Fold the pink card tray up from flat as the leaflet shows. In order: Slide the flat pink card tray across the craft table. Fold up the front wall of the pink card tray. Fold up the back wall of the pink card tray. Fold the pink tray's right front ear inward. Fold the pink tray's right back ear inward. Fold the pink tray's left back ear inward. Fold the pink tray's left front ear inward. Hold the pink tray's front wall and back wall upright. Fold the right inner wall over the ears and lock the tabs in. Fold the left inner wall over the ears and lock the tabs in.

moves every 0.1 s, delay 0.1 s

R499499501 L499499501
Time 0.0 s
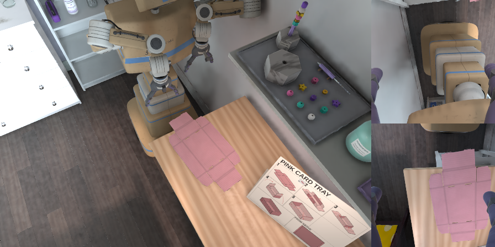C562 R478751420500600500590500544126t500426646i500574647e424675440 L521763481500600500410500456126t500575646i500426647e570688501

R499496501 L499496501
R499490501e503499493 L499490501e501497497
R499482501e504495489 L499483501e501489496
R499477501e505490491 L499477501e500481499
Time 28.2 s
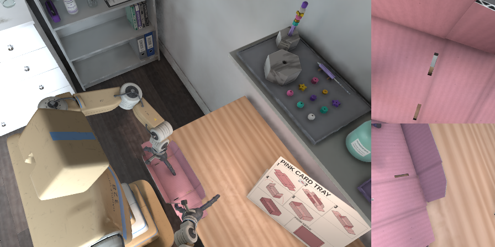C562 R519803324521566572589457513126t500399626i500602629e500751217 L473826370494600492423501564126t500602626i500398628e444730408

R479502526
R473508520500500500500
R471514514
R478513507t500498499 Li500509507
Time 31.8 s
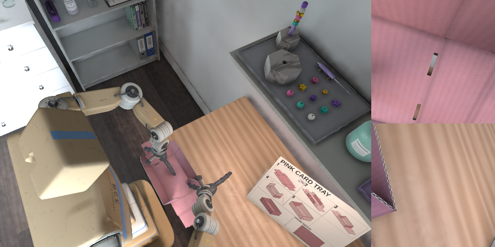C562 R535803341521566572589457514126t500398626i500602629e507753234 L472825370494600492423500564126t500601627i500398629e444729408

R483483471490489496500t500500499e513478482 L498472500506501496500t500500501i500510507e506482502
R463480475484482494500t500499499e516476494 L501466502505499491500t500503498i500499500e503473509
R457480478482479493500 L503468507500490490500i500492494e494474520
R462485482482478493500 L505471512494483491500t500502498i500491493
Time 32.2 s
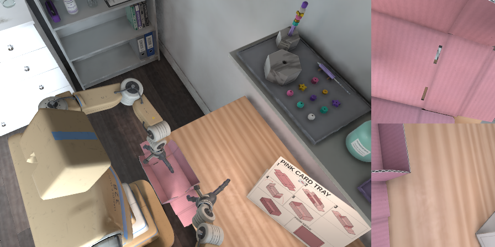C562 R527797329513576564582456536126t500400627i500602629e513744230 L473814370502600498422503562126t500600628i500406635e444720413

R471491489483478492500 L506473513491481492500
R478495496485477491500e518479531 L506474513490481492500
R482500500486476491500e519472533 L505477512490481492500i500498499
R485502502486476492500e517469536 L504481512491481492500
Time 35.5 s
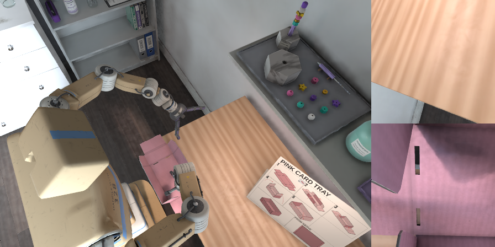C562 R502826333500600501449499586126t500398626i500603628e512725290 L515802414568569477438537431126t500601626i500397629e415732433

L493523498499501502500
L487526494499502502500
L481513489
L478498485500499499500e479500509
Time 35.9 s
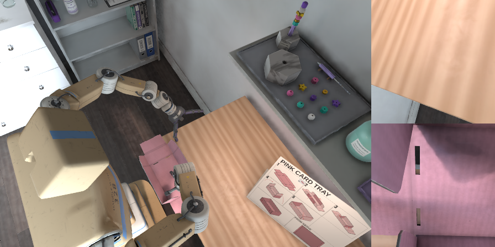C562 R502826333500600501449499586126t500398626i500603628e512725290 L511811413566571475436535431126t500601627i500397629e413736432

L477487484501497497500
Ri500496503 L479482481502496496500
L480482476503496495500t500501499
L486487472503497496500
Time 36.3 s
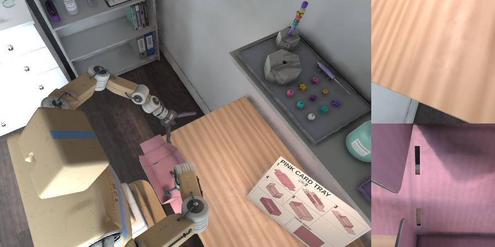C562 R502826333500600501449499586126t500398626i500603628e512725290 L502806406570568480441539429126t500600627i500397629e402736436

L496492471501498497500
L508496470
L518501472500499500500t500502499e524509489
L524507478e529509486
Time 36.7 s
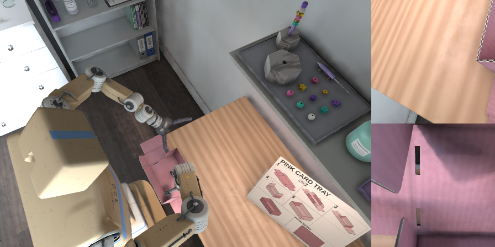C562 R502826333500600501449500586126t500398626i500603628e512725290 L501803394573566482444543429126t500601627i500397629e406739433

L527513484500500500500t500501499
L522512491
L512507496
L495496502
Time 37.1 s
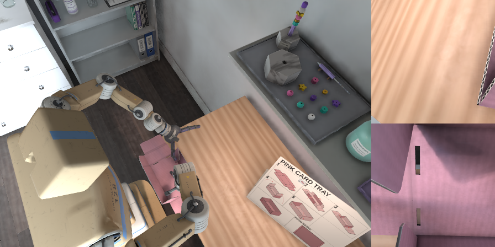C562 R502826333500600500449500586126t500398626i500603628e512725290 L512808388573566483444542429126t500601626i500397629e414743428

Ri500495504 L479484507
L471481516
L473487526
L470491521e470486515
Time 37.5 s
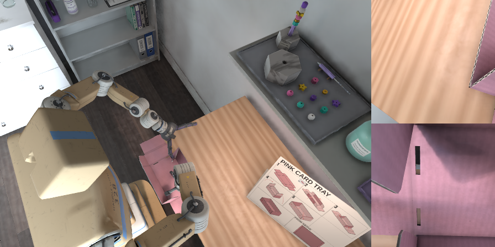C562 R502826333500600500449500586126t500398626i500603628e512725290 L503803393573566483445543428126t500601626i500397629e404738434

L458489505t500500499e464487513
Ri500494504 L444487488501499499500e455490510
L432486479502498498500t500501500e446493506
L429491474502498496500e444499498
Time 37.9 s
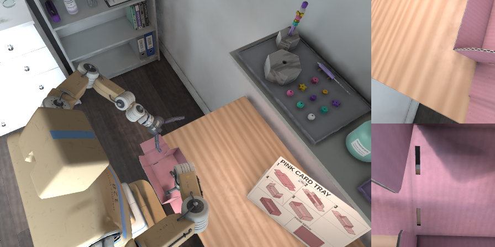C562 R502826333500600501449500586126t500398626i500603628e512725290 L483798394574565484446544428126t500600627i500397629e384734439

L433502471502497495500
Rt500502501i500495504 L450514479502496496500
L477526494503496496500
L502525503502497497500
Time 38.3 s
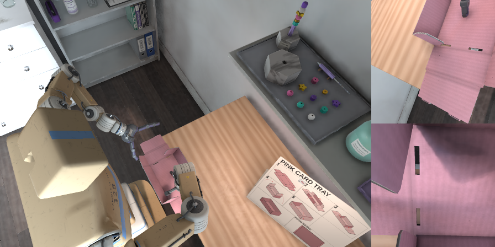C562 R502826333500600501449499586126t500399626i500603628e512725290 L458801386578562489452549427126t500602627i500397629e369740434

L516514508
Rt500501501 L523500509500501501500
Ri500493505 L525491508499503503500
L528489505498503504500t500499500
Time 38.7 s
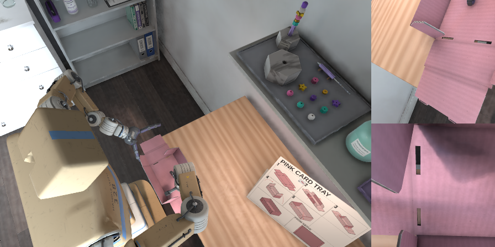C562 R502826333500600500449500586126t500399626i500603628e512725290 L466806389579561490452550427126t500602626i500397629e375740435

L533491501497504505500
L534493495497504505500
L530495487498502503500e535501500
L521498478499501502500
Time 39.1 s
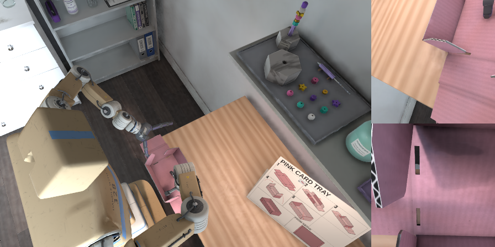C562 R502826333500600501449499586126t500398626i500602628e512725290 L479803389574565484446544428126t500602626i500397629e388739436

L514502471
L508507467
L500513467
L496513475
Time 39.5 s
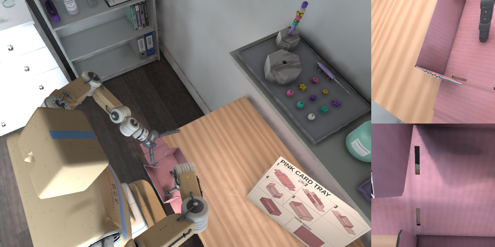C562 R502826333500600501449499586126t500398626i500602628e512725290 L485805376573566483444543429126t500601626i500397629e396747430

L496507487
L499496504
L502485521t500501499
L498482532
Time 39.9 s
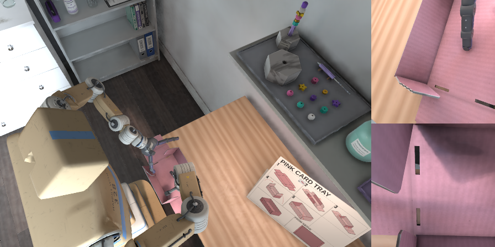C562 R502826333500600501449499586126t500398626i500602628e512725290 L484805376573566483445543429126t500601627i500397629e395746431

L488486536
R500506498 L476492523e473481513
R501506498 L465496503e471490506
R503507499 L464500483499501501500e477500500
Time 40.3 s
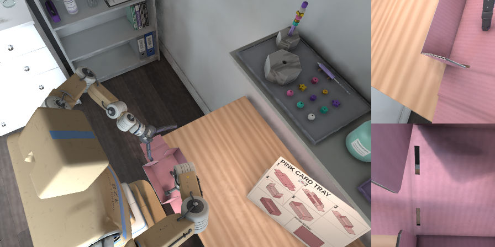C562 R502826334500600501449499586126t500398626i500602628e512725290 L477802386573566483445543429126t500601627i500397629e384738437

R504507500t500502502 L473503471498502502500e490507496
R505506500 L495507466496505505500e516510495
R506506501 L525511466493509509500
R506507500t500503502 L545512470492512511500
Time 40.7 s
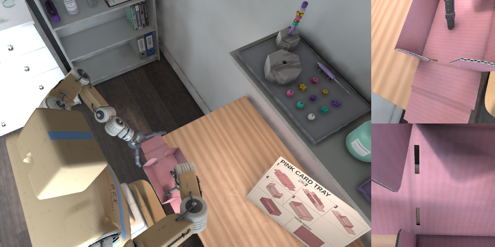C562 R502826334499600501449499586126t500398626i500602629e511725290 L469804373568569476438536430126t500601627i500397629e391742435

L549510475491512512500
R503506498 L543508477491512512500
L532507479491512512500
L522508482491512511500
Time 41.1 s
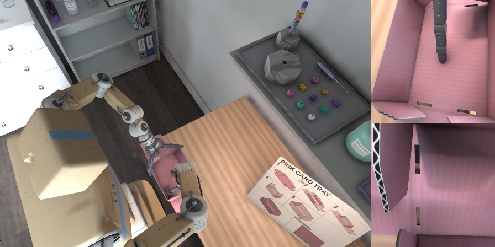C562 R503826334500600500448499586126t500398626i500602628e511725291 L487809362550574455422516440126t500601626i500397629e415741428

Ri500494505 L515510484491512511500
L504507487494508508500
L492501489498502502500
L488498493501498499500
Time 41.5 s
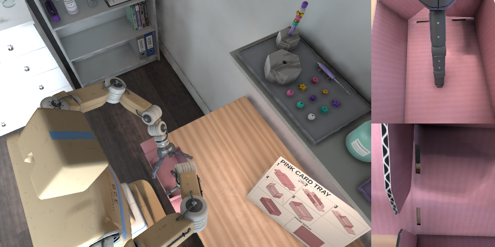C562 R503826334500600500448500586126t500399626i500604628e511725291 L491813356532574441413498451126t500601626i500397629e423741423

Ri500492506 L493498497
hold
L499499500i500501500
Ri500492506 Le500497501
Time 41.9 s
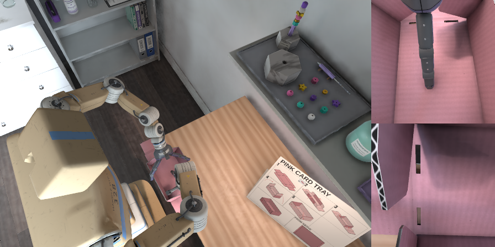C562 R503826334500600500448500586126t500399626i500603628e511725291 L489812354534574442414500449126t500601627i500397628e422742424

hold
Lt500501499
Ri500491506
Lt500502499
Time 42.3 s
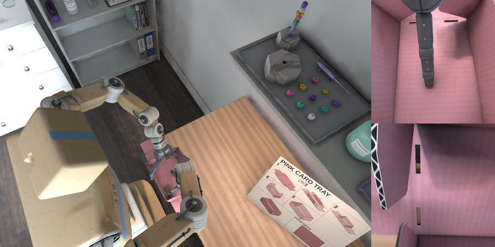C562 R503826334500600500448500586126t500399626i500603628e511725291 L489812354534574443414500449126t500601627i500399629e422741424

R502504499t500508506i500488507 Lt500498502i500505503
R498493499497501498500t500513511i500485510 L497499499t500489507i500517511
R494480498 L495497499500499500500t500490507i500514509
R493468494500501500500t500512510i500487509 L494496500t500490507i500514509
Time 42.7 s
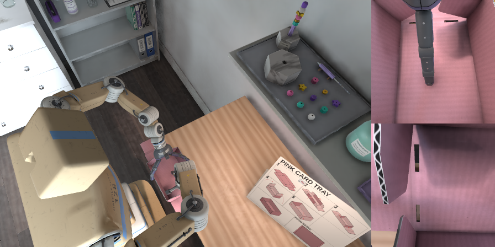C562 R502822335500600499448501586126t500409635i500592636e512723291 L488811355535574443414500449126t500596630i500404633e421741425

R497460489504500502500t500512508i500490506 L494497500t500492505i500514508
R501462482507500503500t500512508i500486508 L496497500t500493505i500514508
R505469476509500504500t500511506i500487507 L497497501t500490507i500518508
R508476470512501504500t500509503i500489505 L497497501t500490506i500518507
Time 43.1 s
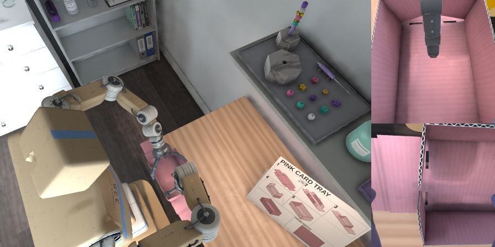C562 R502807328497600509448491585126t500423645i500577644e521715277 L487810355535574443414501449126t500587637i500415639e420740426

R510482466514501504500t500508501i500490502 L497498501t500489506i500518507
R510488463514501504500i500486501 Lt500490505i500516506
R509493464514501505500t500504500i500488500 L498498501t500479509i500526509
R509499465515501505500t500508500i500489500 Lt500482508i500522508
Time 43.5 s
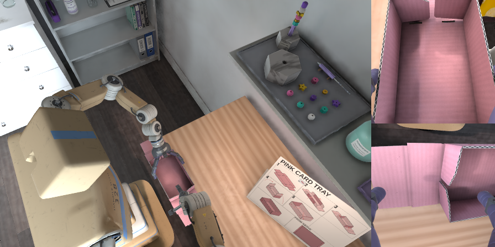C562 R506802314492595530451470582113t500432646i500561647e526715245 L487809356535574443414500449126t500575644i500430645e419740426

R509504466515502505500t500510500i500489500 Lt500489506i500515506
R508507467515502505500t500509500i500489500 Lt500493503i500510504
R508509469515502504500t500507500i500489500 Lt500496502i500507503
R508510469514502504500t500507500i500489500 Lt500497501i500505502
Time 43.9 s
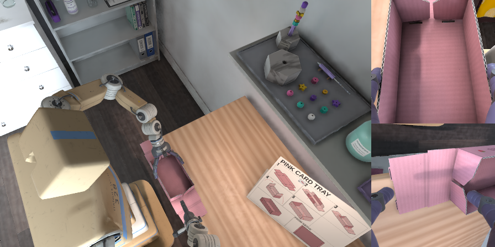C562 R510804300487585551456449574089t500443646i500548647e517719215 L486809356534574443414500449126t500574646i500428647e419739427

R508511469514502505500t500508500i500488500 L499502499t500499501i500503502
R508514471515503505500t500508500i500488500 L499503499i500503501
R507516475515503505500t500509500i500488500 L499505499t500499501i500502501
R506518481515503506500t500509500i500494500 L499506499t500499500
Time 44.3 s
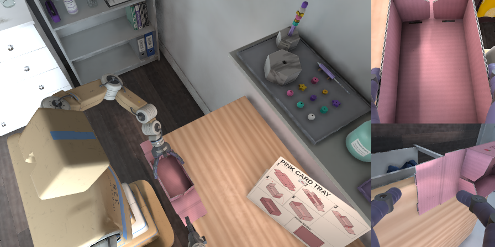C562 R513810288483571568463431562064t500454646i500534647e508721203 L486810356534574443414500449126t500576645i500427647e419740426

R506521487514503506500t500508500i500495500 L499506500i500501500
R504523490514502506500t500511500i500496500 L499506500
R502523492513502505500t500512500 L498506500t500498501i500501501
R500514496508502503500t500505499i500490498
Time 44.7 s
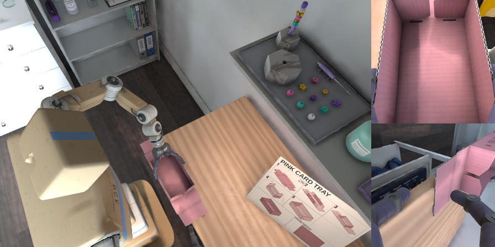C562 R516820283480553582472417547046t500467646i500529647e506731205 L487810356534574443414500448126t500578644i500423645e420740426

R500503499503501501500t500513497i500477493e502506505
Rt500502500i500501500 Li500505502
R499498501t500500501 L498505500
Li500505502
